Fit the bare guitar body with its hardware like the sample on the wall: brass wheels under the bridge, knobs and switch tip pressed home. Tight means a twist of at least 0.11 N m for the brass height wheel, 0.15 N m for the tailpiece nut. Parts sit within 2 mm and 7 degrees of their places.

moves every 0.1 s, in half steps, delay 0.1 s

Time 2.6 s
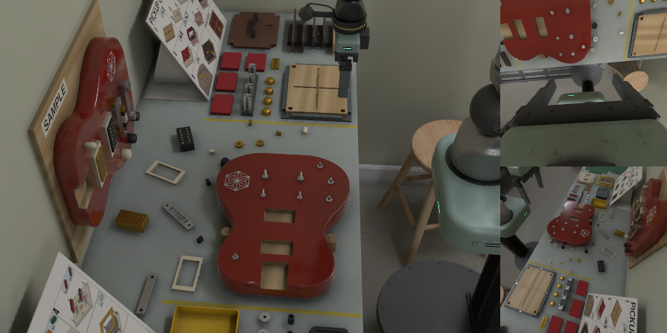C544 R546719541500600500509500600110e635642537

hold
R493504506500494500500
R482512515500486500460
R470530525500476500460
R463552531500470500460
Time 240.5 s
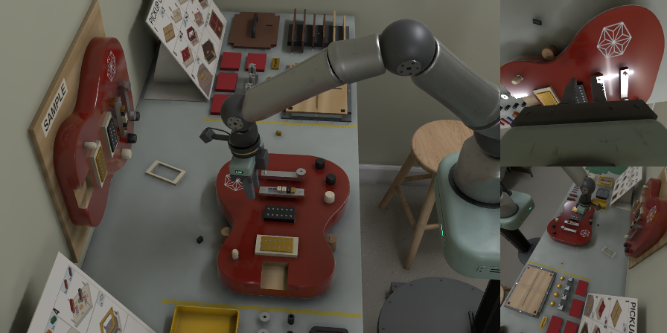C544 R492777509508600498532500595026e564673497

R415528460502530507500
R416528461504530508500
R418528463504528508500
R427534467504524508500
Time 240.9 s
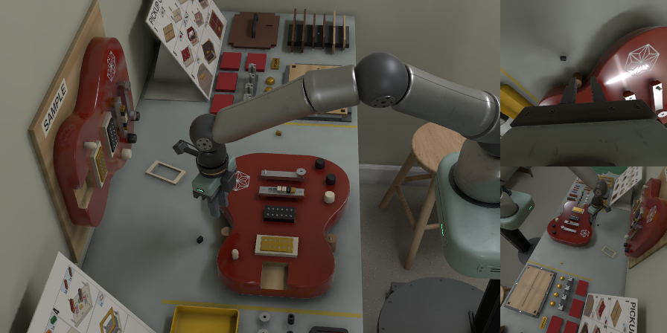C544 R473783500503600499552499585026e553688493

R441540474502520507500
R463542484501514504500
R483540494
R494524498
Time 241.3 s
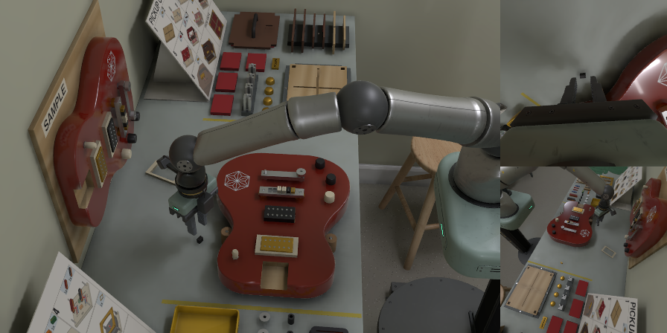C544 R464792496500600500561500579026e548699491

hold
hold
R501516503500498500500
R501532503500496500500
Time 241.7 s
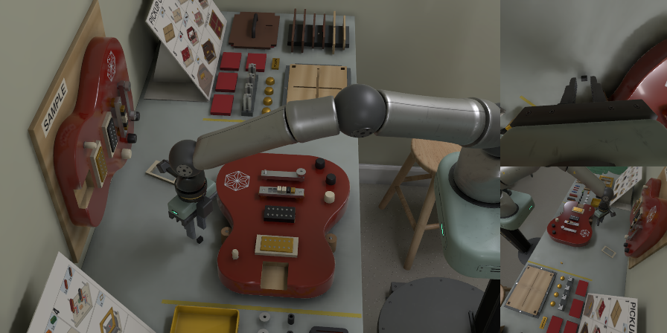C544 R464794496500600500560500580026e547700491

R500532500
R500520500
R500510500
hold
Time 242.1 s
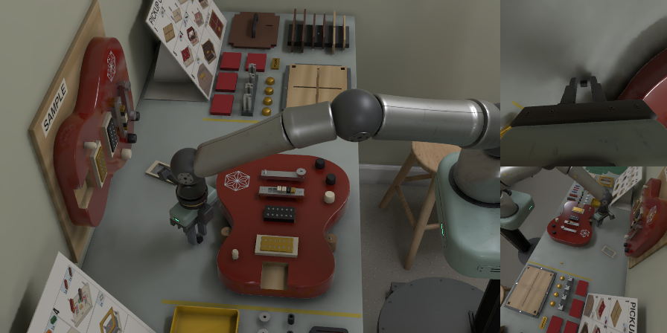C544 R464799497500600500560500580026e546703491

hold
R500500500500500500474
hold
hold
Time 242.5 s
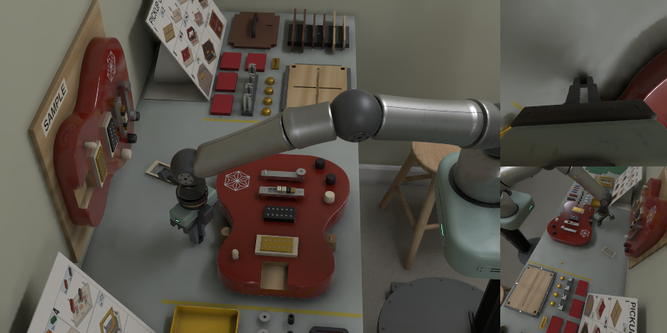C544 R464799497500600500560500580013e546703491

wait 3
R504472501
R511442504500496500500
R531428515500488500500
R552434526500482500500
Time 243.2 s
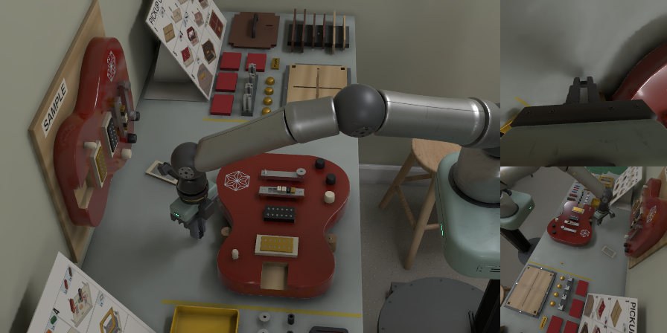C544 R466791498500600500557500582013e550694492

R570446534500476500500e552416504
R584460539501470498500
R590472544501466498500
R594476547501466498500
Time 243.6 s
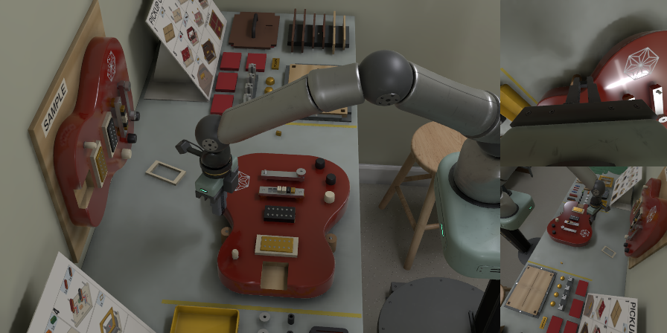C544 R482780505500600500540501592013e562675495

R594478547501468498500
R590482544501468498500
R574498536501472498500
R551512525501482498500
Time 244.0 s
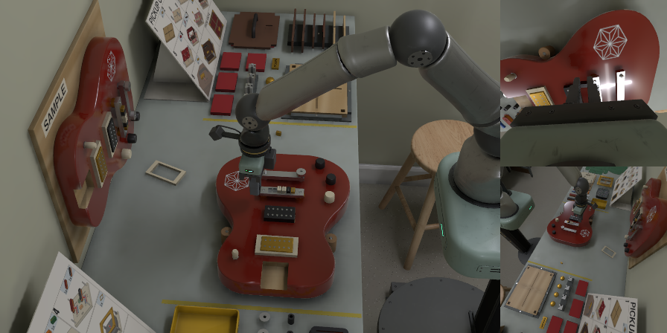C544 R503776516500600500515500599013e574662502

R525512513501492498500
hold
hold
R500500500500500500500
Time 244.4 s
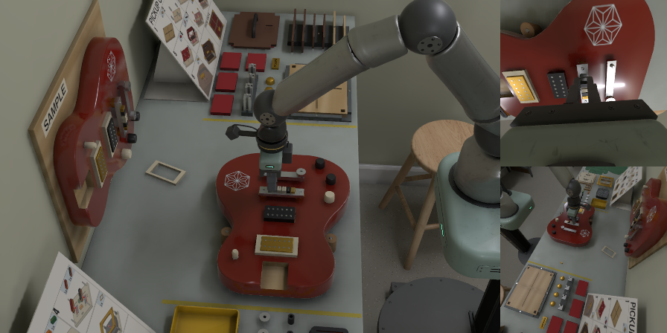C544 R508778518501600500509500600013e575661503

R500500500
R500506500
R500512500
R500512500
R500510500
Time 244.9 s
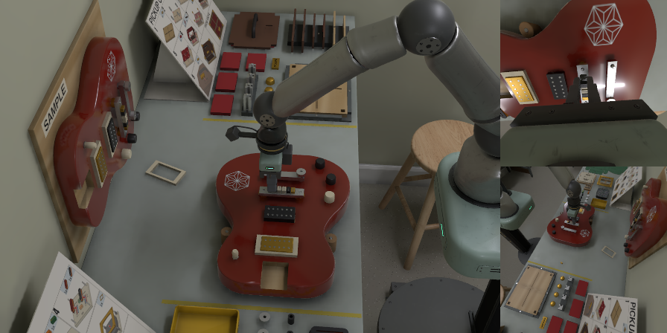C544 R508780518501600500509500600013e574662503

R500510500
R499508502
hold
R500502500
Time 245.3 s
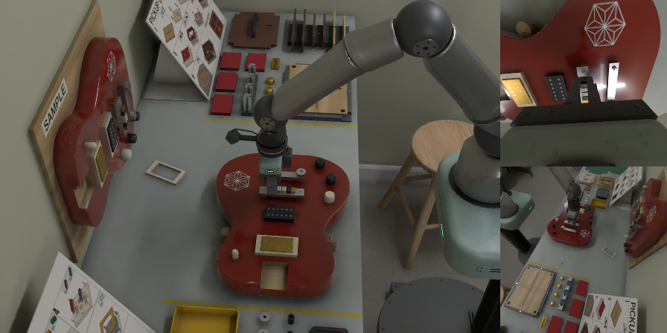C544 R508782518501600500509500600013e573663503

hold
hold
R500500500500500500510
R500500500500500500506
hold
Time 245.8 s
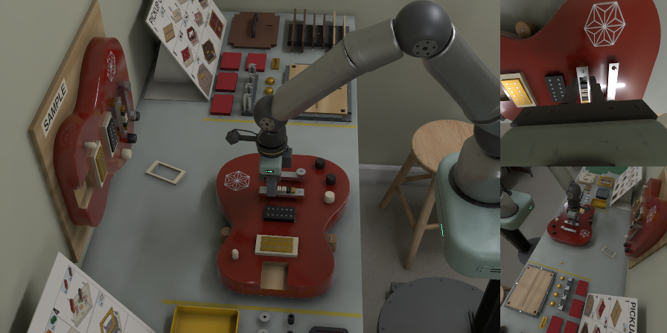C544 R508782518501600500509500600019e573663503

hold
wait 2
R501474503500498500500
R500452511500494500500
R504462542499478502500
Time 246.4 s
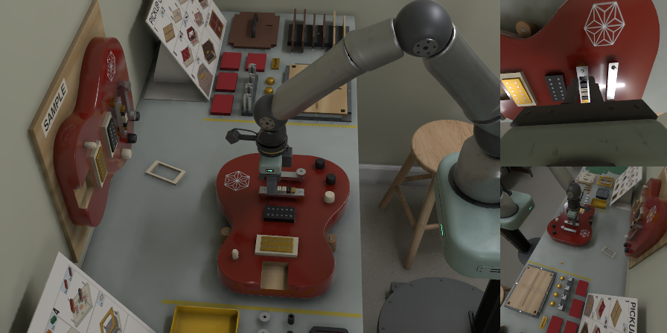C544 R508778519500600500508500600019e576660504

R505488574500460500507
R507508592500450500500
R508522595500448500500e483508551
R508526595500448500500e481512553
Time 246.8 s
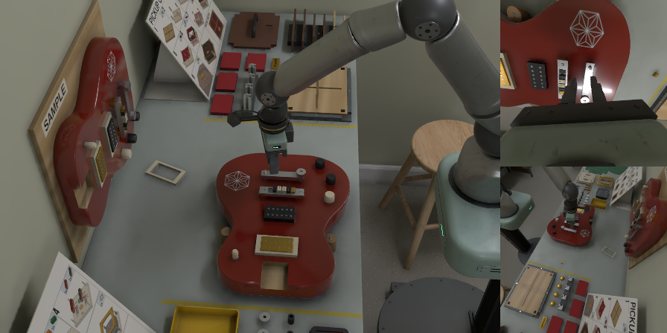C544 R509776535500600500477500597026e574660515

R508526595500448500500e482514560
R509526597500448500500e484516562
R507526596500448500500
R508526595500448500500
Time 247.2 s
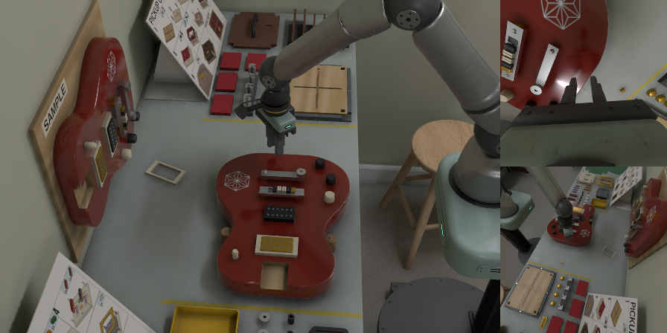C544 R511782557500600500441500581026e571664529

R508526595500446500500
R508526595500448500500
R507526590500450500500
R507530569499462502500
